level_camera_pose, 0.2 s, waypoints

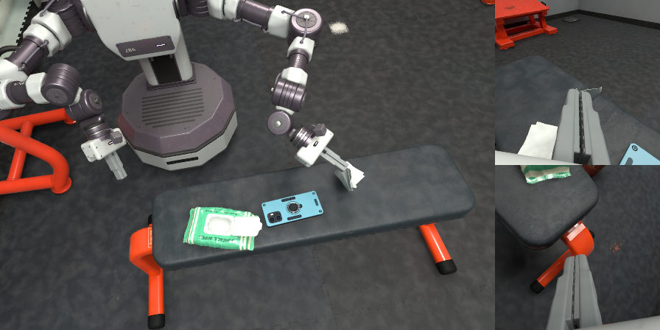R -408 791 459, 28 78 -57, -32 -48 -82, 0. L 224 783 463, 79 30 -54, -61 26 -75, 2. Camera 1301, -6 85 53, 100 7 0
R398698365528578443468452418000 L556696366579530446439526425002

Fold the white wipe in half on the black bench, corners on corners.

L561687369572527436432514428001
